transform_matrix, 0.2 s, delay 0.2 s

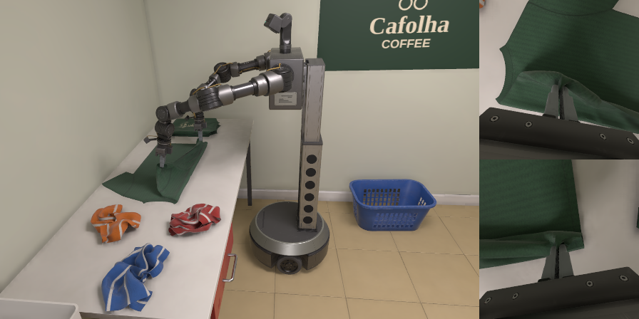R 582 -27 868, 1 0 -100, 0 -100 0, 3. L 676 438 926, 21 0 -98, 0 -100 0, 5. Base. Camera 66 1893 1723, 12 -88 -46, -99 -12 -4
right matrix: 1.000 0.000 0.015 0.582 0.000 -1.000 0.000 -0.027 0.015 0.000 -1.000 0.868; gripper: 0.003
left matrix: 0.978 -0.003 0.210 0.676 -0.003 -1.000 -0.003 0.438 0.210 0.002 -0.978 0.926; gripper: 0.005
base: 0.000 0.000 0.000

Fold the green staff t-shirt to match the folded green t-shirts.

right matrix: 0.999 0.000 -0.042 0.564 0.000 -1.000 -0.006 -0.027 -0.042 0.006 -0.999 0.879; gripper: 0.001
left matrix: 0.992 -0.003 0.127 0.638 -0.003 -1.000 0.001 0.438 0.127 -0.001 -0.992 0.961; gripper: 0.007
